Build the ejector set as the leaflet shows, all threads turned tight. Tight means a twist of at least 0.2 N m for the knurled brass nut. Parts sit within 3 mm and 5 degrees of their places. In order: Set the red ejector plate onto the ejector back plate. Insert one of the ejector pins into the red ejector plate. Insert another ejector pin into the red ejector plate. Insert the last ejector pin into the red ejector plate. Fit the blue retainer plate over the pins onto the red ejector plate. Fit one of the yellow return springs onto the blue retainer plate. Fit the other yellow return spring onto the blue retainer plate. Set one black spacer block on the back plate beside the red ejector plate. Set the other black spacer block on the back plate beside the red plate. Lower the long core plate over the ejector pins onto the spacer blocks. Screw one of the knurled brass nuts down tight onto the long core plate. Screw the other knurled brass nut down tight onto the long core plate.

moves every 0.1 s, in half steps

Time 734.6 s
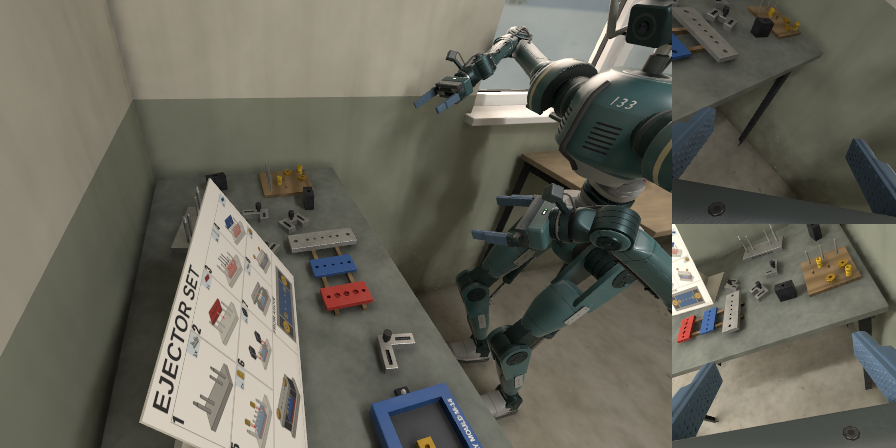C536 R574576511422552465470518594110e665536587 L588599400439540568563473573110e685614347

hold
R500494500 L500494500
R500480500e500480500 L500480500e500482500
R500464500e500464500 L500462500e500464500
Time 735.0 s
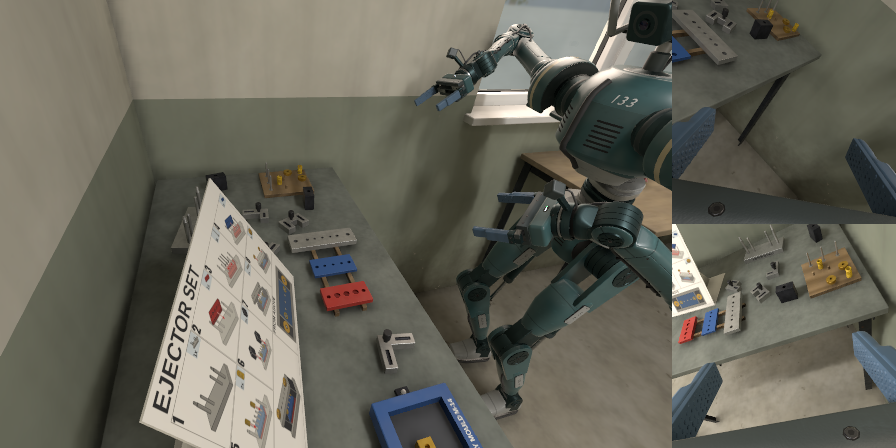C536 R574572511422552465470518594110e665534587 L588596400439540568563473572110e685613347

R500452500e501452498 L500452500e498452499
R500450500e502450497 L500450500e497454498
R500452500e501452498 L500452500e498456499
R500464500e499464502 L500464500e503458502
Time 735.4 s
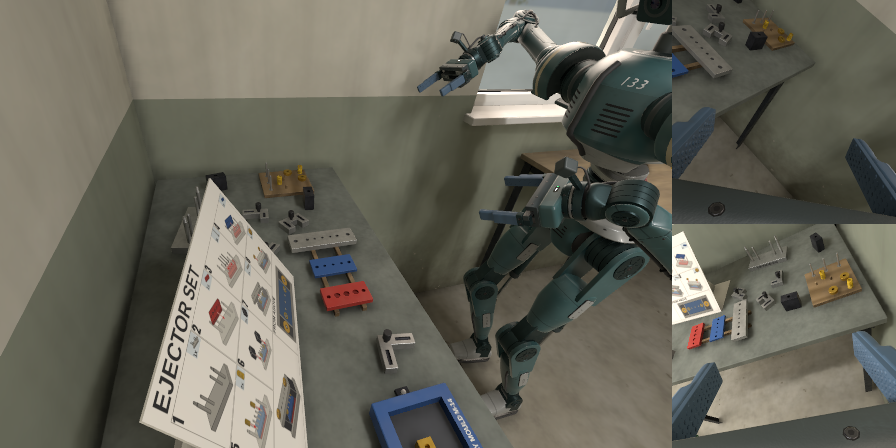C536 R574562511422552465470518594110e665523587 L588586400439540568563473573110e684603346

R500482500e495482504 L500482500e507472505
hold
hold
hold
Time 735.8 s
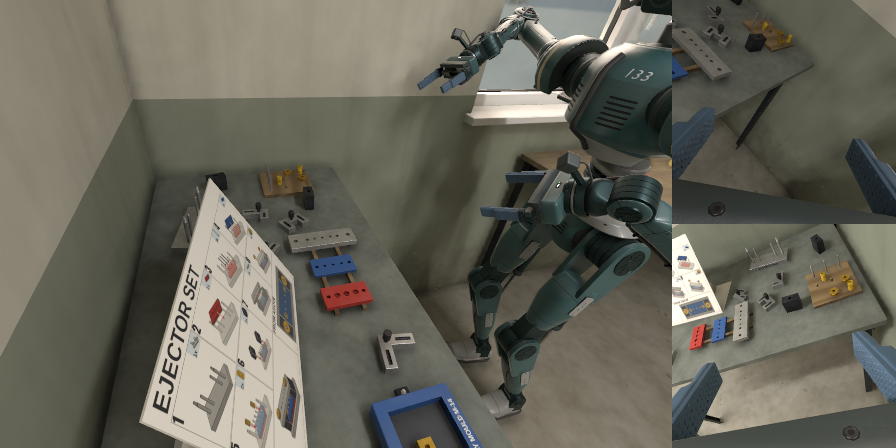C536 R574561511422552465470518594110e665521587 L588585400439540568563473573110e685600347

hold
hold
B500503500
B500509500
B500517500
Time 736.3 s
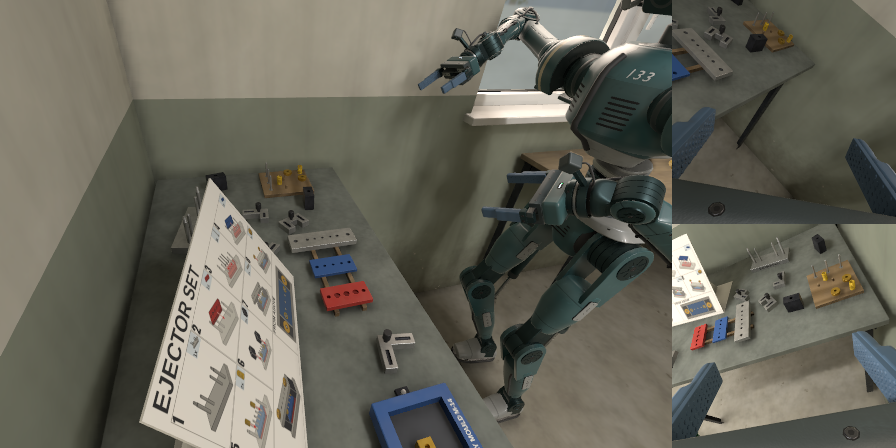C536 R574561509422552465470518594110e665521586 L588585398439540568563473573110e685600345

B500524500
B500530500
B500533500
B499533500
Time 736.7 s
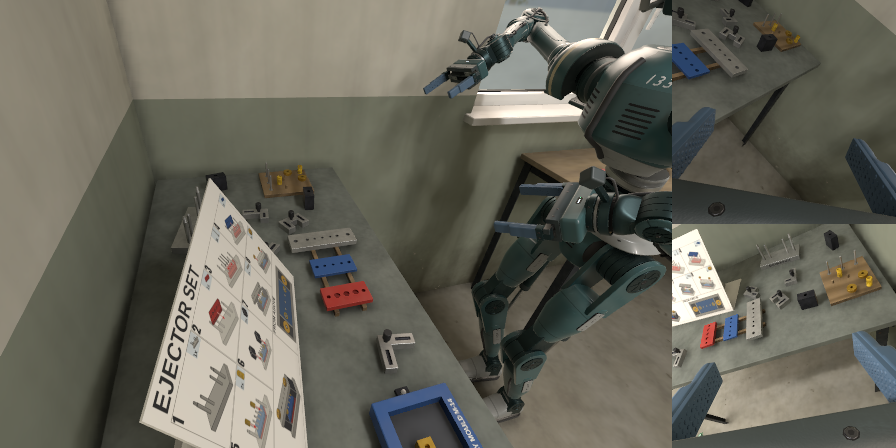C536 R576561498422552465470518594110e666521574 L589585387439540568563473573110e687600334

B499532500
B500528500
B500523500
B500517500
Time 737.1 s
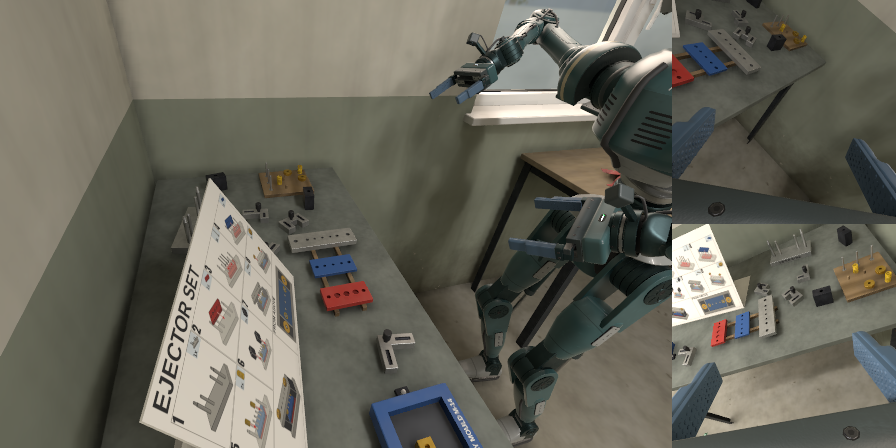C536 R577561485422552465470518594110e668521562 L591585374439540568563473572110e688600322

B500509500
B502503500
B508502500
B518506499
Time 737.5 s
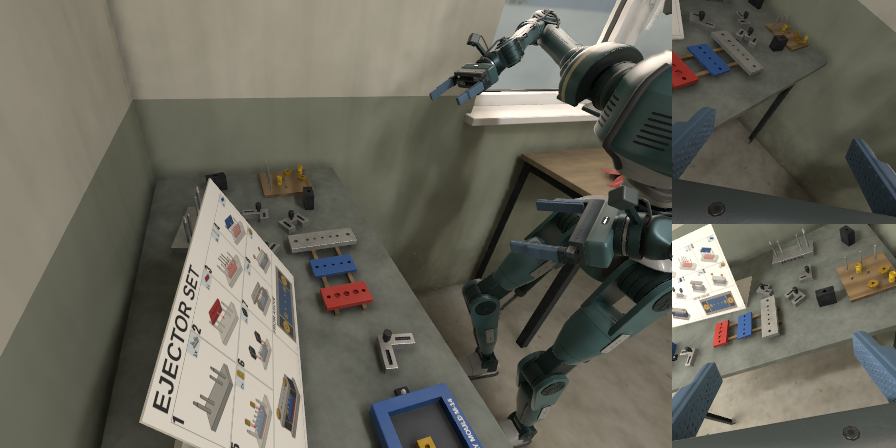C536 R576561483422551465470518594110e667521559 L590584372439540568563473573110e688600319

B528510499
B537513500
B545515500
B552518500
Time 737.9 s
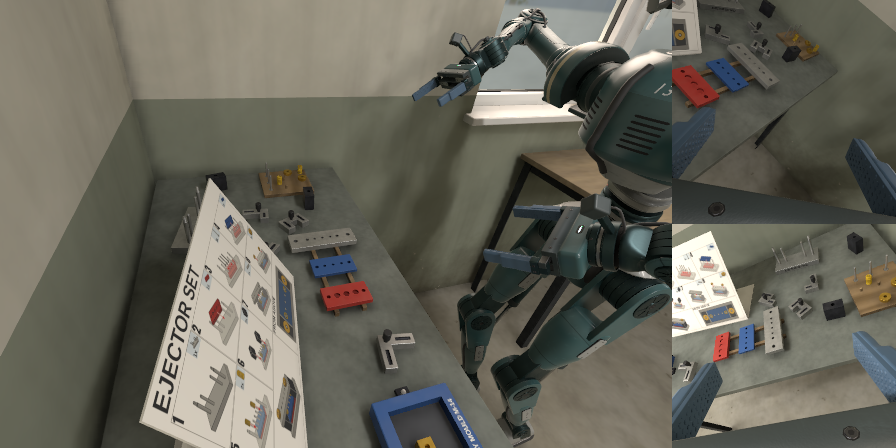C536 R560561476422552465470518594110e653521553 L574585364439540568563473572110e674600312

B557520500
B562521500
B565522499
B567523499
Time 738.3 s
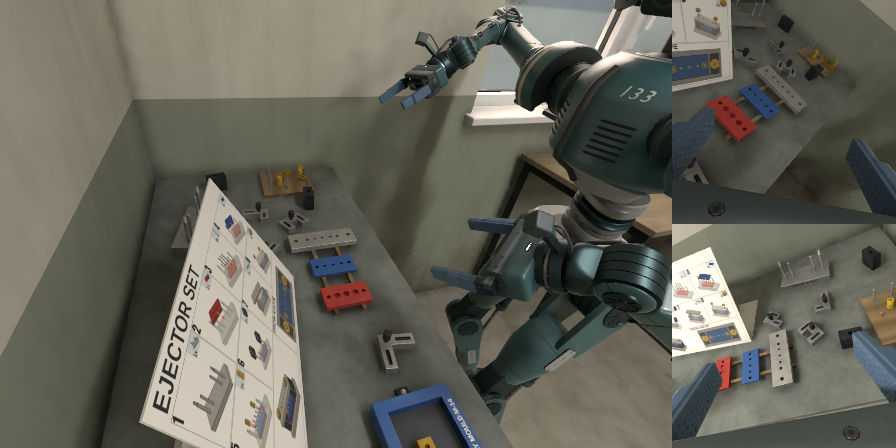C536 R535561464422552465470518594110e629521541 L548585352439540568564473572110e649600301

B567523500
B565522500
B562521500
B558519499
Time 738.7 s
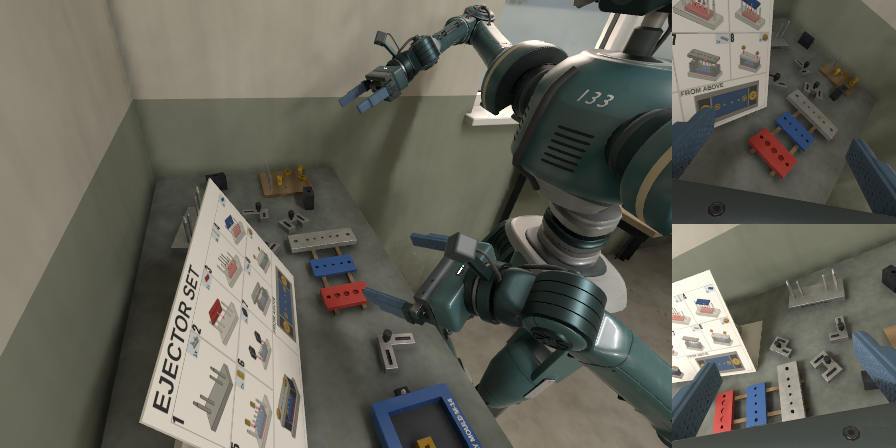C536 R512561453422552465470518594110e603521529 L525585341439540569564473572110e622600288

B553518499
B546516500
B539513500
B530510500
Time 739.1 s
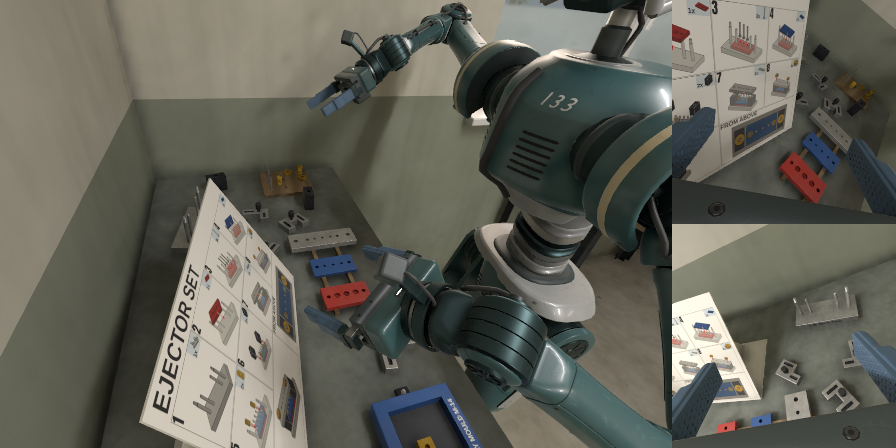C536 R492561443422552465470518594110e583521520 L506585332439540569564473572110e603600279

B521507500
B511504500
hold
hold
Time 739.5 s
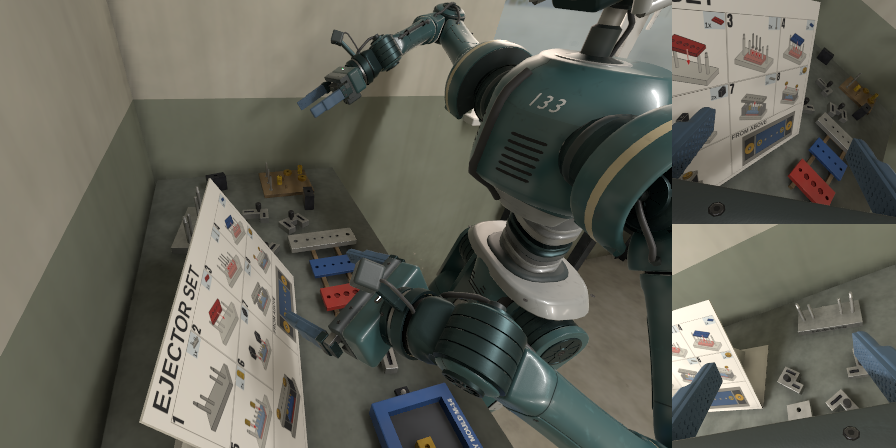C536 R487561441422552465470518594110e578521517 L500585330439540569564473572110e597600276

hold
hold
hold
hold
hold
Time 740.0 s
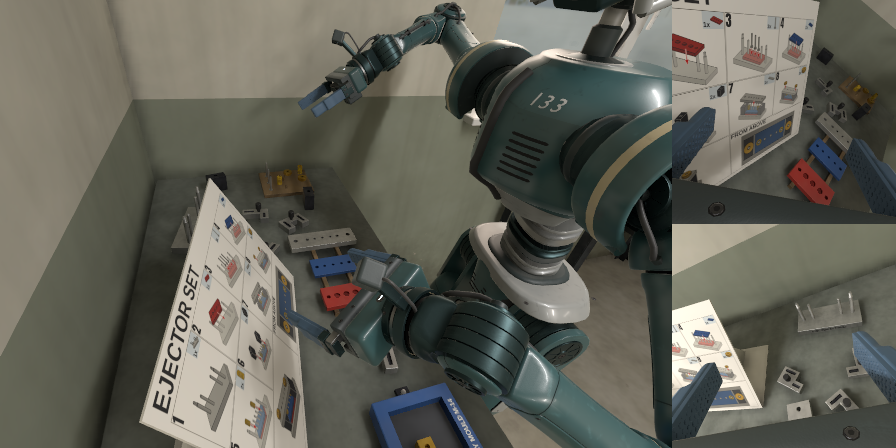C536 R487561441422552465470518594110e578521517 L500585330439540569564473572110e598600276

hold
R496498499499500502500
R491494499494500505500
R488490496490498508500
R482486495488498511500
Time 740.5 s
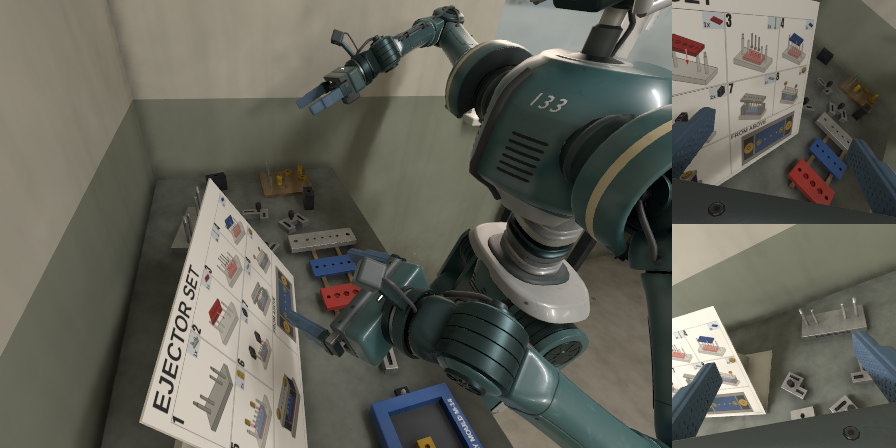C536 R486560441420548463469521593110e578524518 L500585330439540569564473572110e597600276

R479482492484496513500
R476480486479494517500
R475480483477492518500
R477480474476488520500
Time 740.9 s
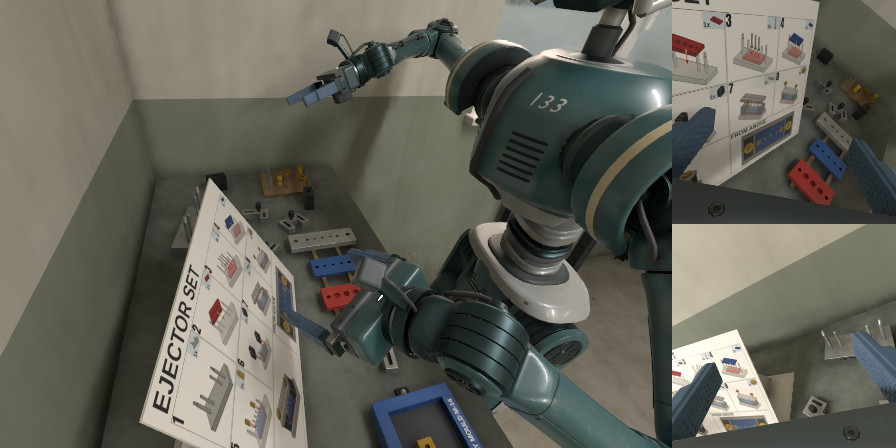C536 R481556439417533454463529588110e576532519 L500585330439540569564473572110e597600276

R480482466476484520500
R486486456477480518500
R492490445479476520500
R501496432482470519500e458564490
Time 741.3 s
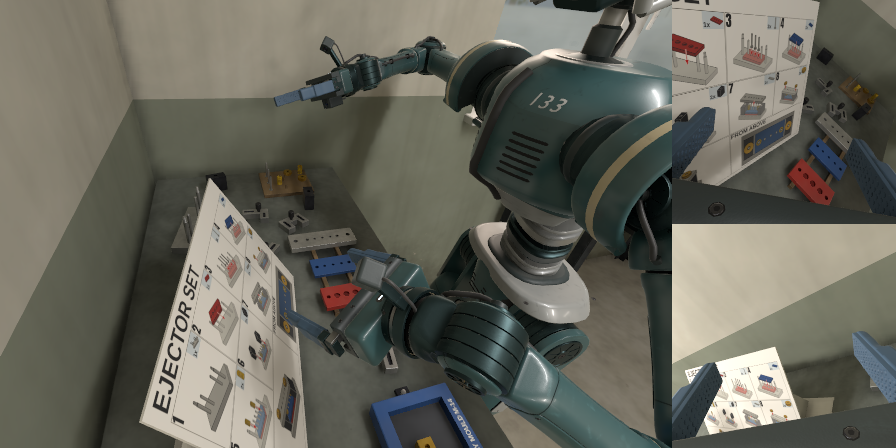C536 R478553432420515441449536578110e571544519 L500585330439540569564473572110e597600277

R511506418486464517500e451558486
R523512404490458515500e443554477
R536526396495452514500
R549538391504448512500e437544468
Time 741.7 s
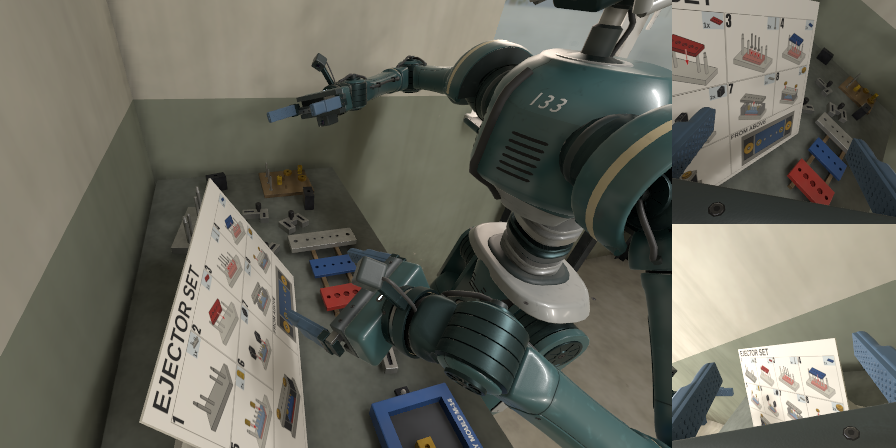C536 R481556411442499418423534554110e559556515 L500585330439540569564473572110e597600276

R561550389510448510500e433536463
R571564388518446510500e428526457
R578576396525444510500e427518451
R577586410534446511500e429506451
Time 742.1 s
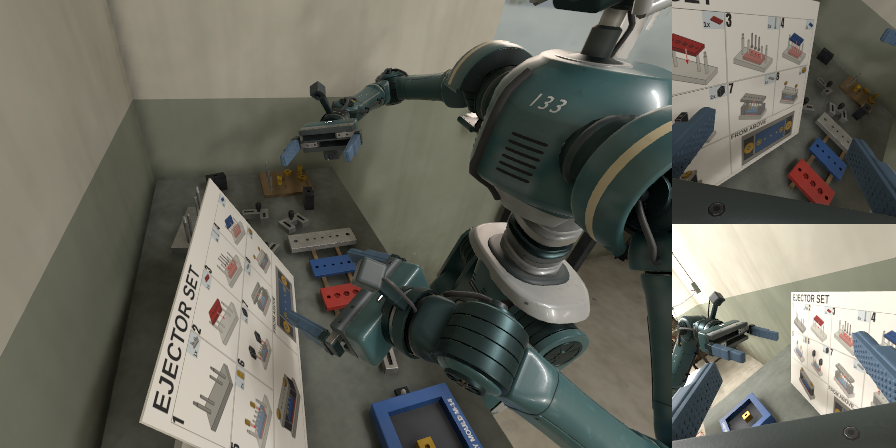C536 R495569387478507403406524523110e544563506 L500585330439540569564473572110e597600276

R576598426541450511500e433500449
R571604444544454514500e437494447
R561606462546460515500e442488447
R548604477547466516500e447482451
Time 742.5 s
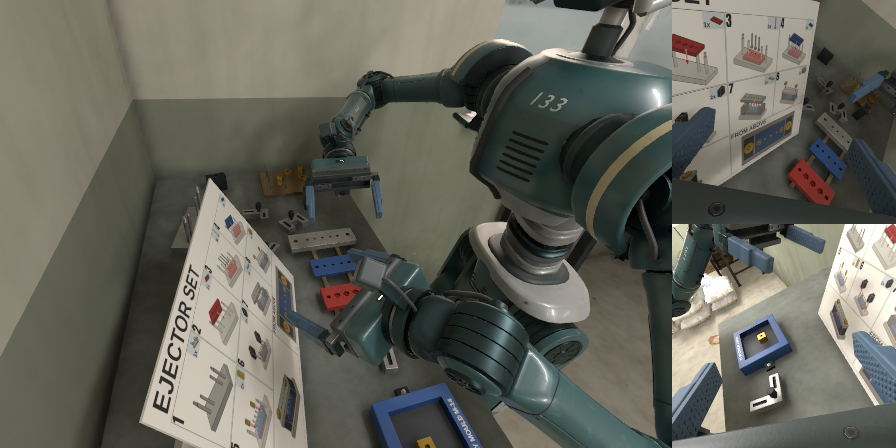C536 R510590374509536407401513495110e531562495 L500585330439540569564473572110e598600277

R535600492547470516500
R521590505546474518500
R508578513541480519500
R499566516536484518500
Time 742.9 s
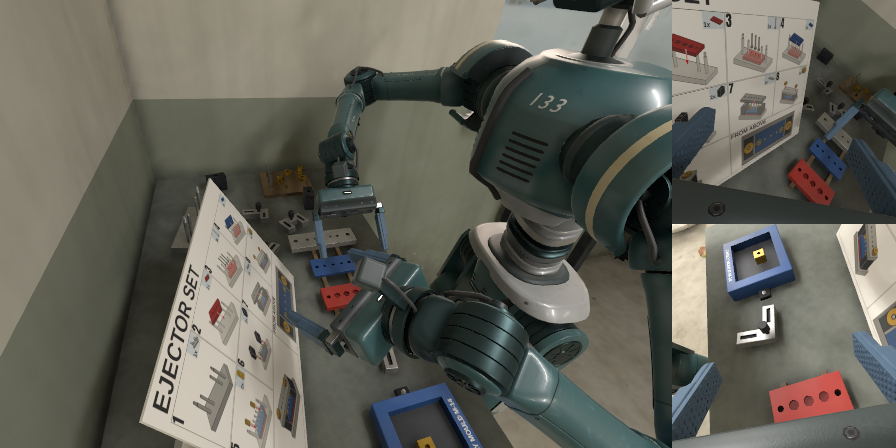C536 R515608373519563424402506480110e522558485 L500585330439540569564473572110e597600277

R495554518530488516500
R493540517524492514500
R494528513518494510500
R494516508511496505500
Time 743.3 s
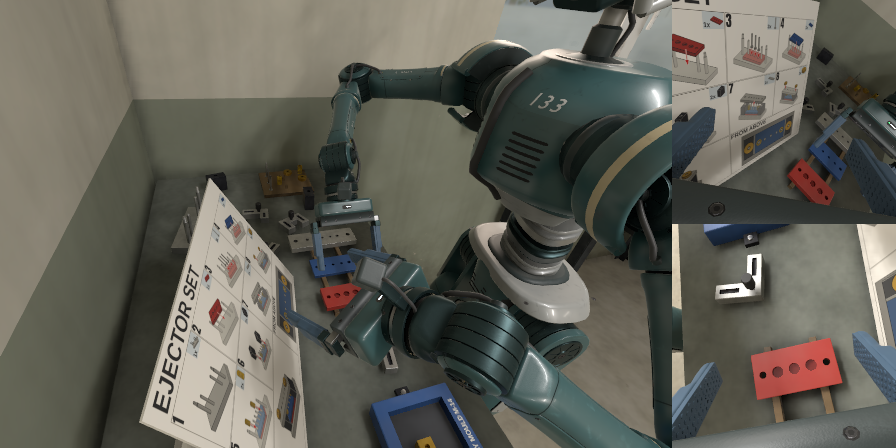C536 R514619377517579442404501472110e518555480 L500585330439540569564473572110e597600276

R498508503505498503500
R499502502502500501500
hold
hold
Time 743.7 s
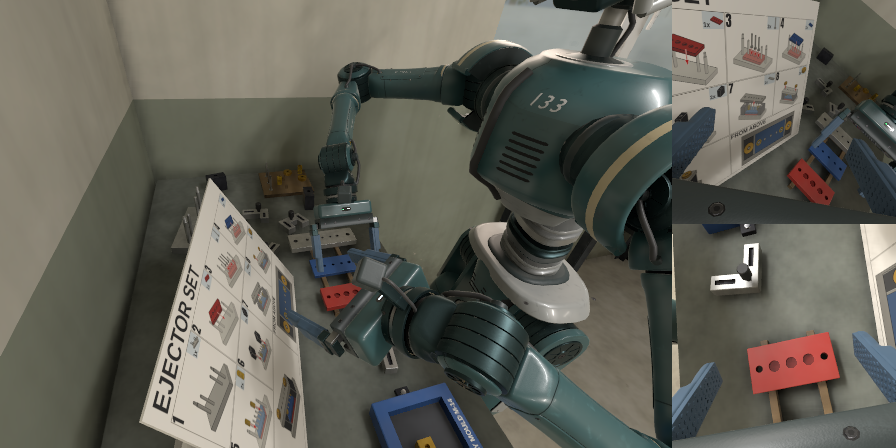C536 R514620377517581444404500472110e518555479 L500585330439540569564473572110e597600276

R500524497
R500550497499500502500
R501560498e500524490
R500550500
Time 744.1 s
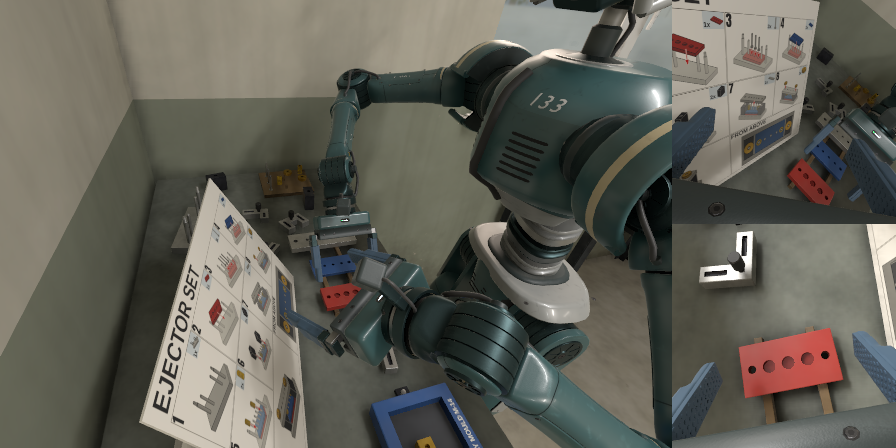C536 R514628377516581443404500472110e518559478 L500585330439540569564473572110e597600276

R500530500
hold
hold
hold
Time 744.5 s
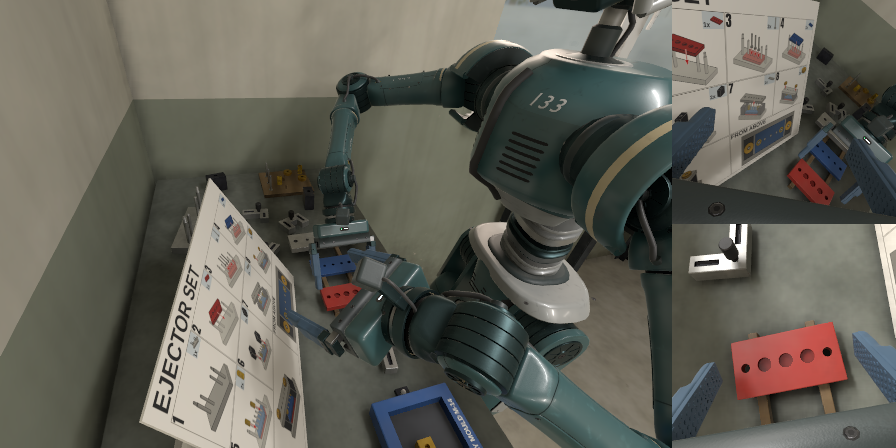C536 R514632377516581443404499472110e518561477 L500585330439540569564473572110e597600276

R500514503
R501528506500500497500
R501538506
R499536502
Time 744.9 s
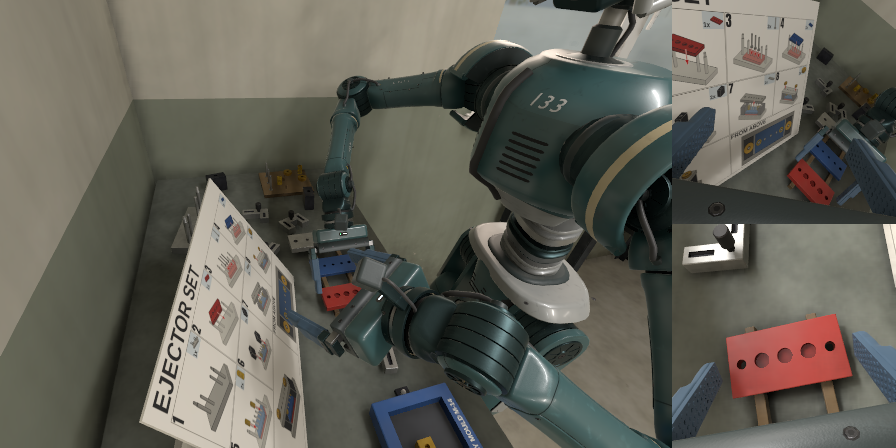C536 R514637378517581443404500472110e518563477 L500585330439540569564473572110e597600276

R500522500
R500508500
hold
R499500502500500500460
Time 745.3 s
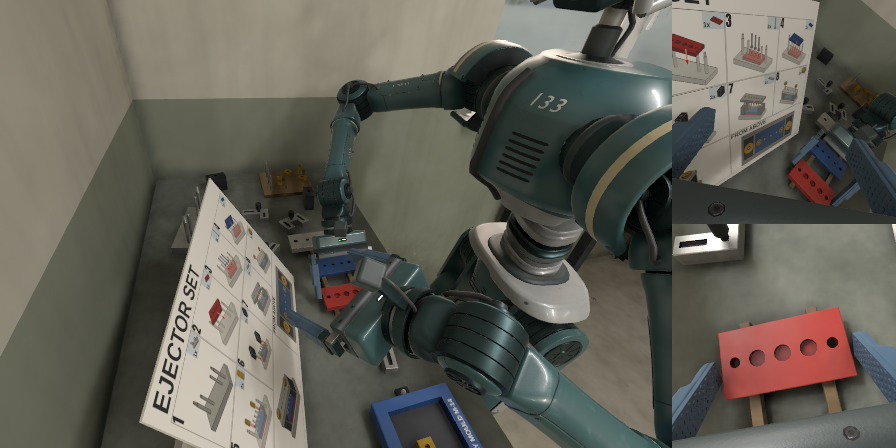C536 R514640378517581443404500472110e519565476 L500585330439540569564473572110e597600276

R500500500500500500460
R500500500500500500460
R500500500500500500490
R500500500500500500490
R500500500500500500490
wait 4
R500488500
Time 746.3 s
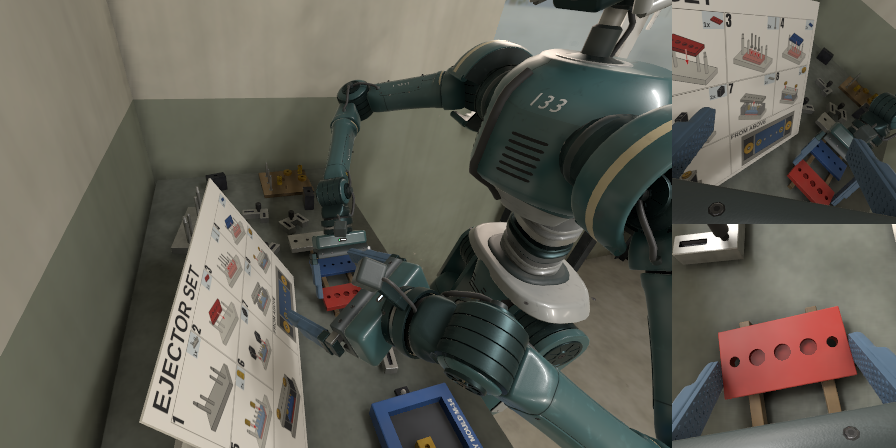C536 R514640378517581443404500472104e519565476 L500585330439540569564473572110e597600276

R499472502500502500500
R493452503500508500500
R488438511500516500500
R482438519497526500500
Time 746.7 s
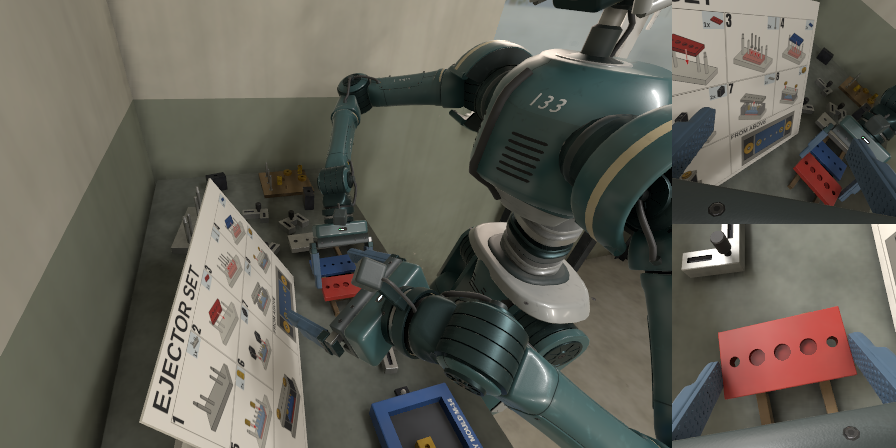C536 R513632379514581443403501478104e519560479 L500585330439540569564473572110e597600276

R474446526497534500500
R465452529498536499500e516468536
R457452531500536500500e516468533
R450454536500536500500e519470533
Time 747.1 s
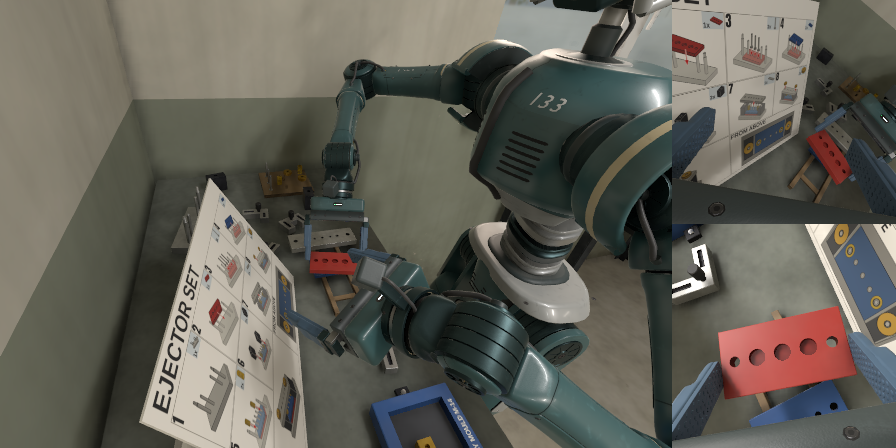C536 R505621385498581441400500503104e522554487 L500585330439540569564473572110e597600277

R446458538500538500500
R440460541498538499500
R434462542498536499500
R427464545499536502500
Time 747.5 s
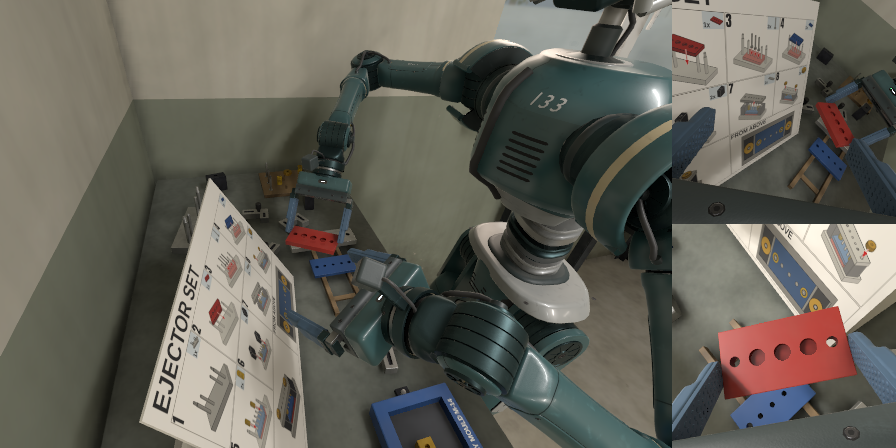C536 R493613394483581444405501530104e527549494 L500585330439540569564473572110e598600277

R425466545500536503500
R422470548500538500500
R420474549500538500500
R417478549499536502500e504488505
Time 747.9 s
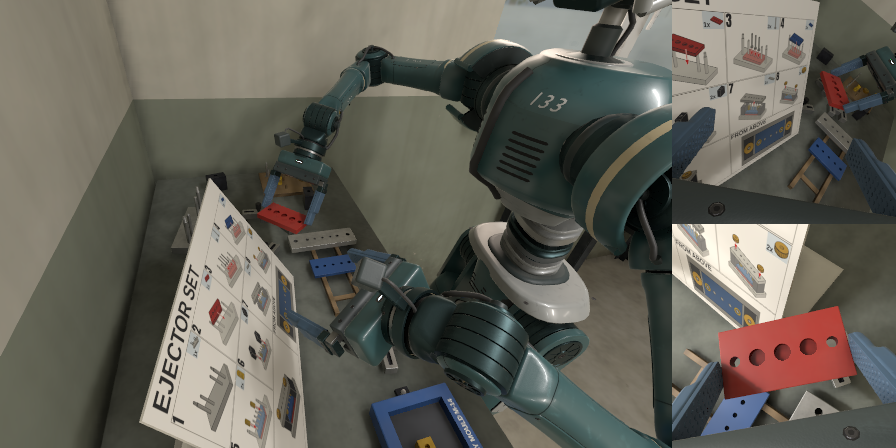C536 R477607404469581451416501555104e529547496 L500585330439540569564473572110e598600277

R414480550499536502500e498488499
R414482550500536500500e493492493
R415486548500536500500e491492491
R418490548499538502500
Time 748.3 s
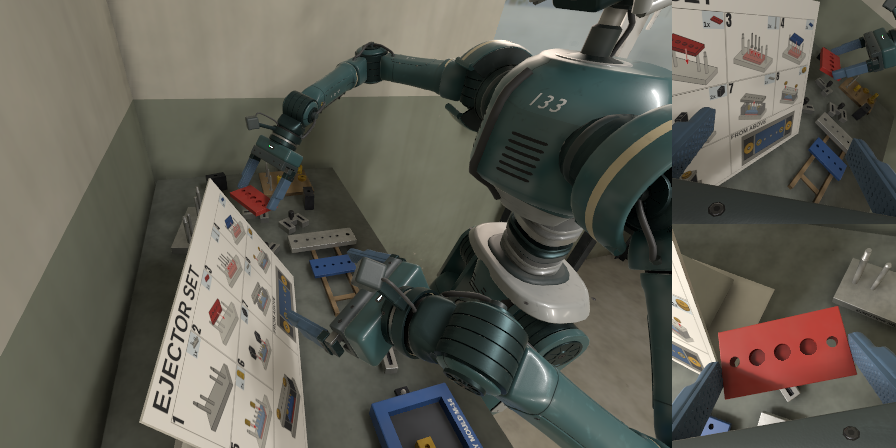C536 R461604414458581459431501572104e528545495 L500585330439540569564473572110e597600277

R421496547500538503500
R425500545500536503500
R429504543499536502500
R435508540500536500500
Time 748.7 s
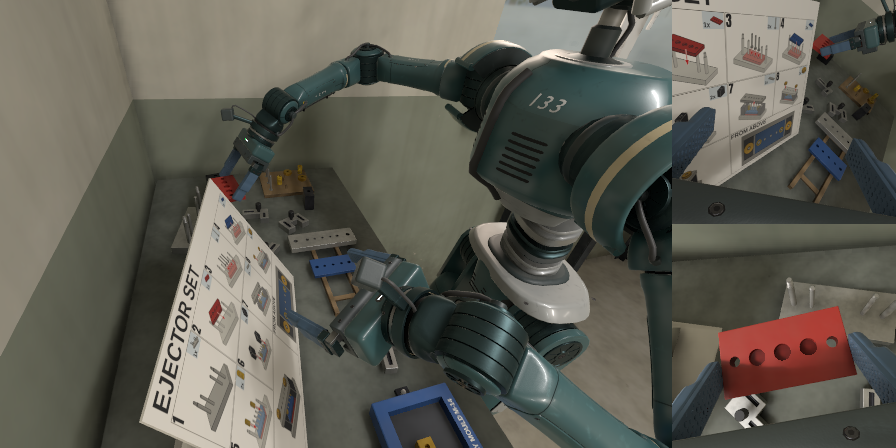C536 R443605425447581474456501590104e524546491 L500585330439540569564473572110e597600276

R442512535500536500500
R452516530500536503500
R462520527500534503500
R475528519500526500500
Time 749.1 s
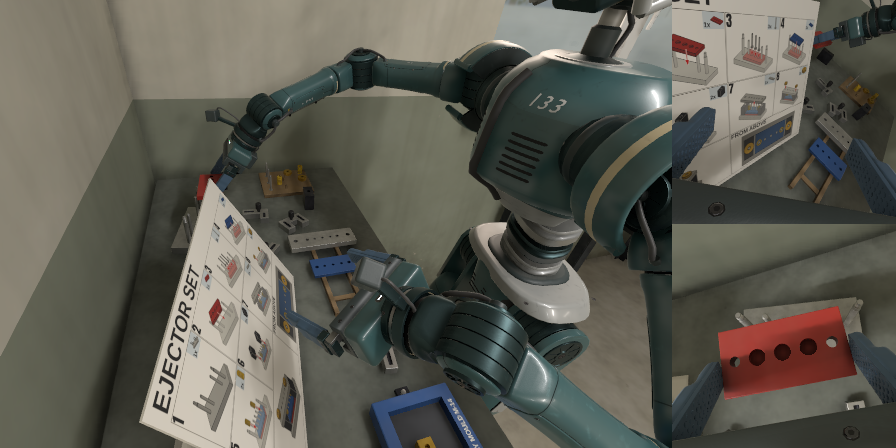C536 R433608431443581487478500598104e520548485 L500585330439540569564473572110e597600276

R486530510500518500500e488512479
R496520502e494504488
R500504500e500498500
R502496501499500502500e500498503
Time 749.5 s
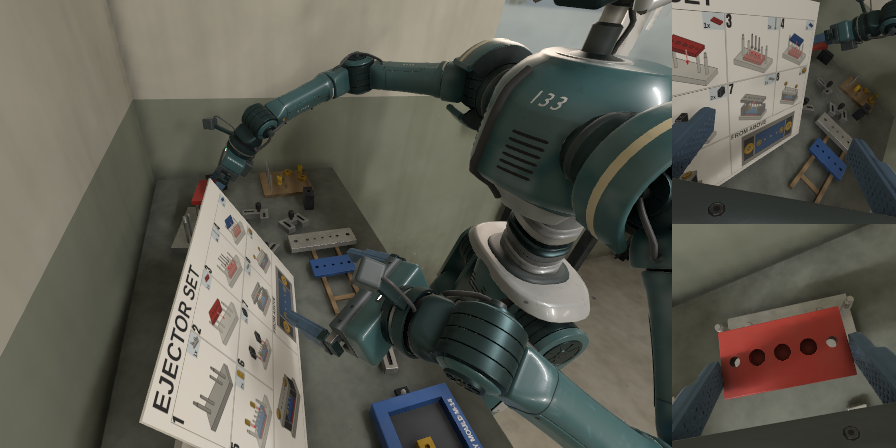C536 R430613434442581494489500599104e519550483 L500585330439540569564473572110e598600277

hold
hold
hold
hold
hold
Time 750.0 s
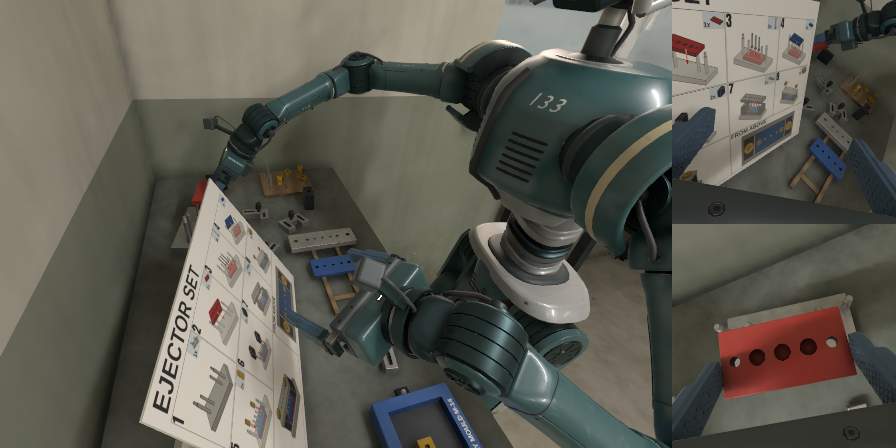C536 R430613434442581493490501599104e519550483 L500585330439540569564473572110e597600276

R503496500
hold
hold
hold
R480504498
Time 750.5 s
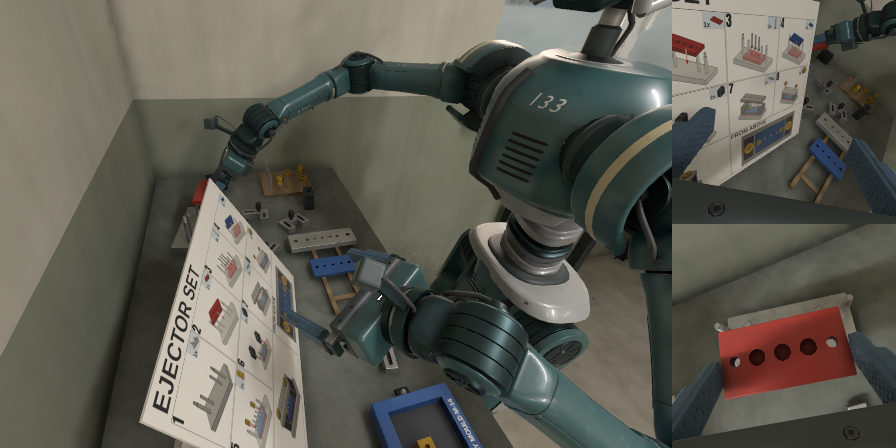C536 R431613434442581493490501599104e519550483 L500585330439540569564473572110e597600277

R456512496
R445518495500502500500
R447520495
R468526497502502501500
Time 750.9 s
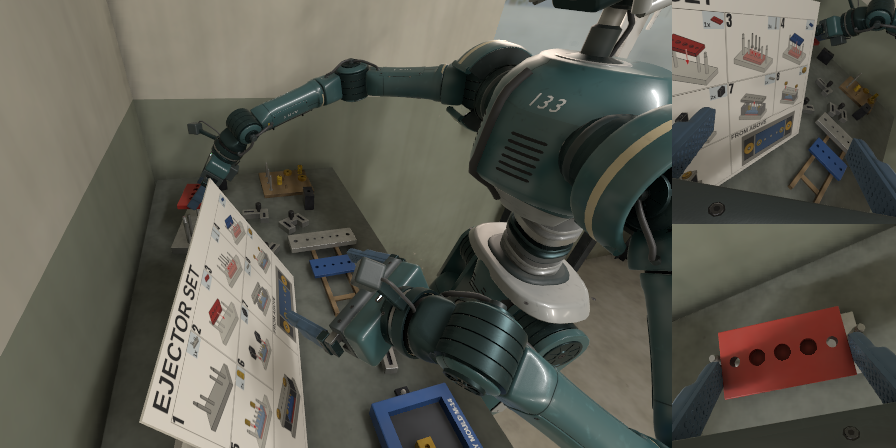C536 R421617433442582494490501600104e515553474 L500585330439540569564473572110e597600277

R488528499
R500526500
R500516500
R501506498
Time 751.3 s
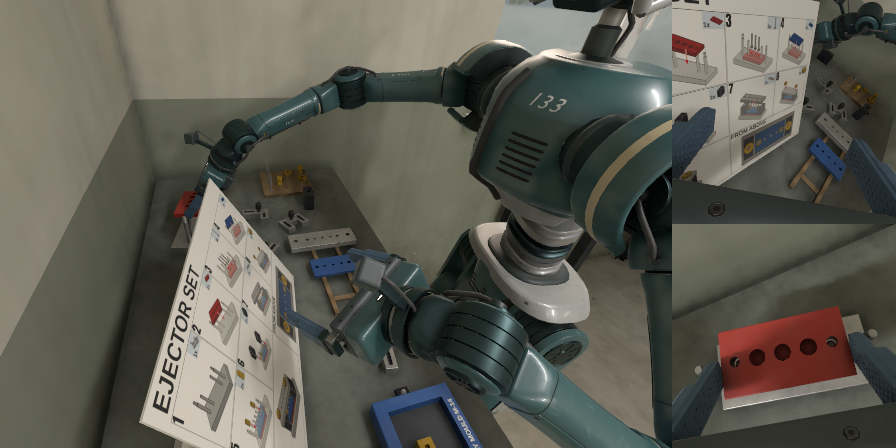C536 R419623433442581494491500600104e514556471 L500585330439540569564473572110e597600276

hold
R500500500
hold
hold
hold
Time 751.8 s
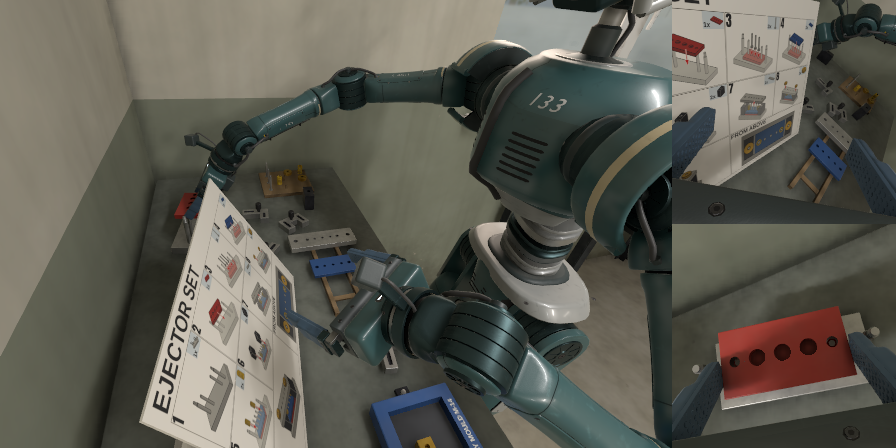C536 R419624433442581495491500600104e514556470 L500585330439540569564473572110e597600277

R500514500
R500530500
R500542500
R500540500
